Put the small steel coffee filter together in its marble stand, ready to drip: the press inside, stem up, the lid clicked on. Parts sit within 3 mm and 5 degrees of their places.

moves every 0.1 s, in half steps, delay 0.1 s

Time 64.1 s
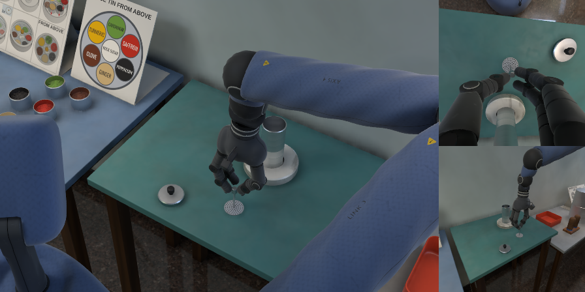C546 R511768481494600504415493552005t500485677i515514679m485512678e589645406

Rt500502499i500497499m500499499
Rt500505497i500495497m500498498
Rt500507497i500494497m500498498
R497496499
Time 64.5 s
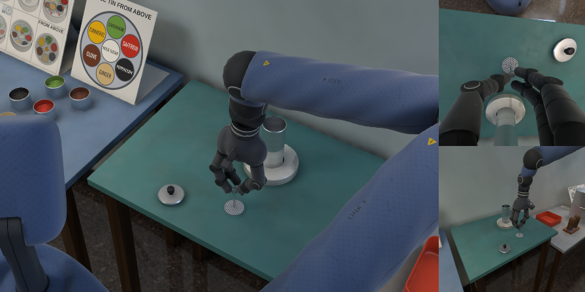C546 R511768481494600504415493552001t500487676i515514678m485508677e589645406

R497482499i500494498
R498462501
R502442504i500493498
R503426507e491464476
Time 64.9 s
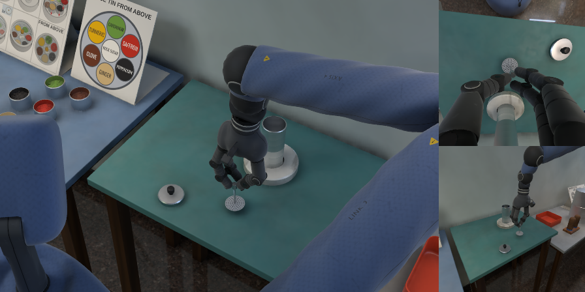C546 R511763481494600504415493552000t500488676i515514678m485507676e589643404

R508412518e484456474
R515404528e481456478
R523408540e480462485
R531414552e475466494
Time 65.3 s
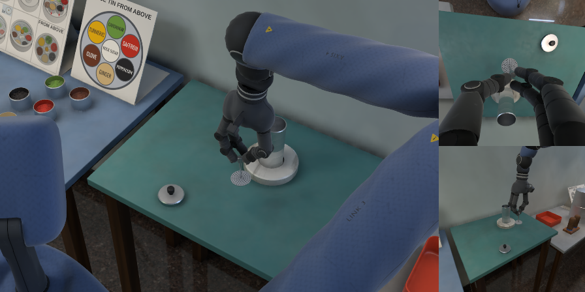C546 R514744486494600504415493551000t500488676i515514678m485507676e586634399

R538424562e471472505
R543436568e469478514
R548450575e465484525
R550460580e464492532
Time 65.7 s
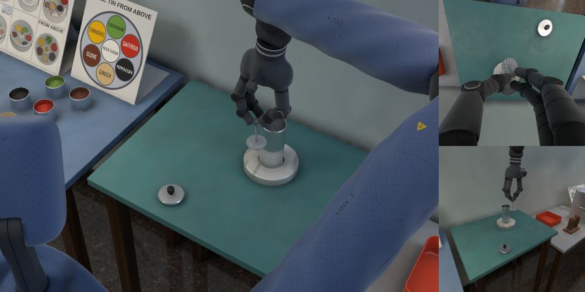C546 R524729500494600504415493552000t500488676i515514678m485507676e580627399

R545476574e469500537
R538492562e476506538
R522514538
R507528515
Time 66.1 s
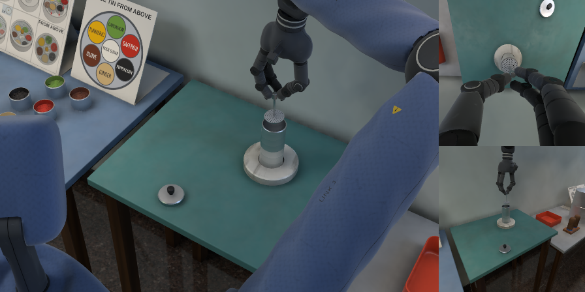C546 R533726515493600503415493552000t500488676i515514679m485507676e574626405

R500522500
R497508497
hold
R496498500
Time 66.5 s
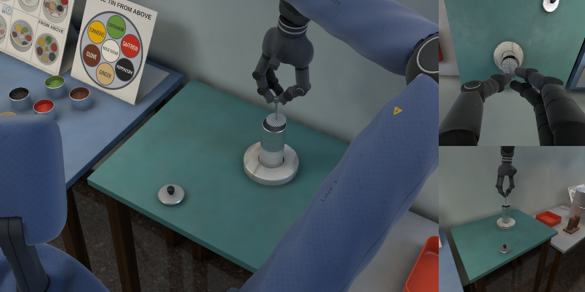C546 R534730515494600504415493552000t500488676i515514679m485507676e575628407

Rt500504499
hold
hold
R496504495
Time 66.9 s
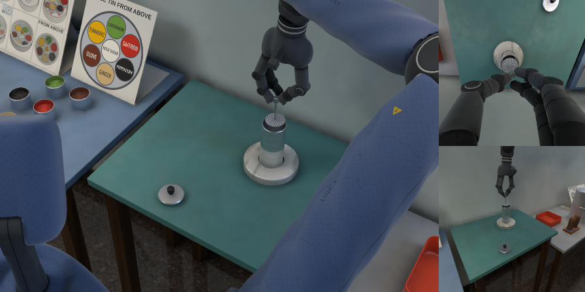C546 R534730516494600504415493552000t500488677i515514678m485507676e575628407

R493514494
R494528496502502499500
R497540497504502500500
R497550495506500499500e526530499
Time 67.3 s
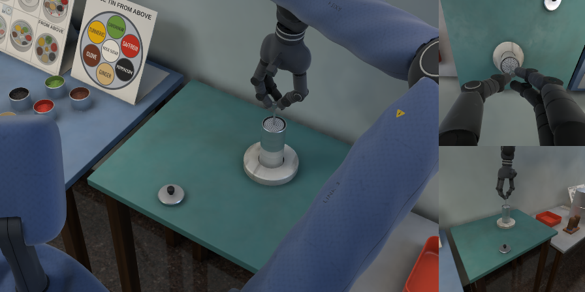C546 R533735515494600505415493552000t500488677i515514679m485507676e576630408

R498552492506500499500e525528497
R497546493506500499500
R497536495506500499500
R497520499
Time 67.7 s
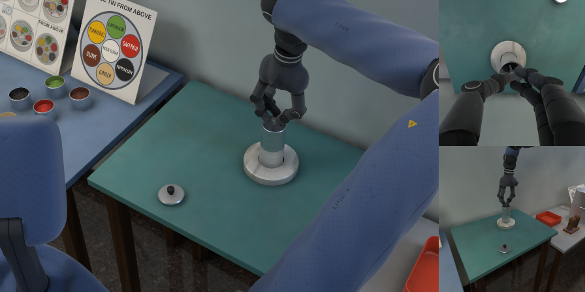C546 R533746514495599509415491552000t500488677i515514679m485507676e581636407

R497508499
R497502499
hold
hold
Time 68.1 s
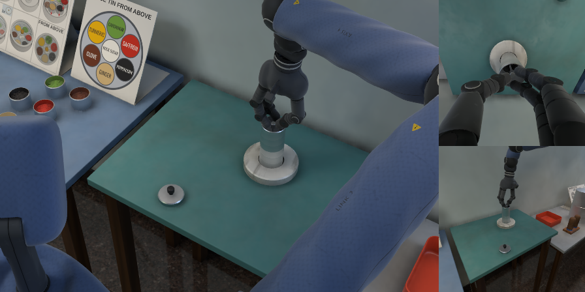C546 R533748514495599510415490552000t500488677i515514678m485507676e583638407

R497496499t500503499i500494498
R497494499t500501499i500498499
R497488499t500499500i500501500m500501500
R497482499t500498500i500502500m500503500
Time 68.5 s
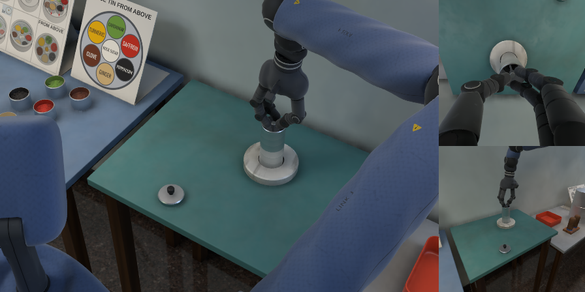C546 R533748514495599510415490552001t500487677i515514679m485507676e583638407

R497472499t500497500i500503500m500504500
R492466497t500496500i500504500m500505500
R470466487t500489500i500511500m500514501
R445476477t500490500i500508500e487482500
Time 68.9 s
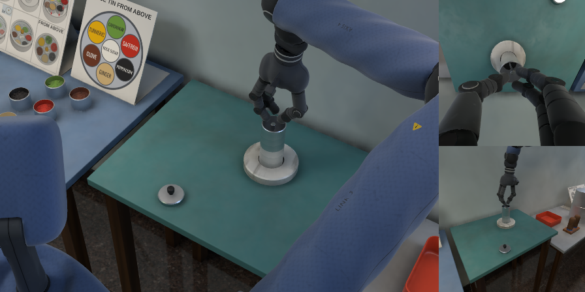C546 R532742513495599510415490552010t500483677i515518679m485512676e583636405

R426496468m500510502
R412516463497500499500m500505501
R408530463
R410536462496500502500i500500499e483514530
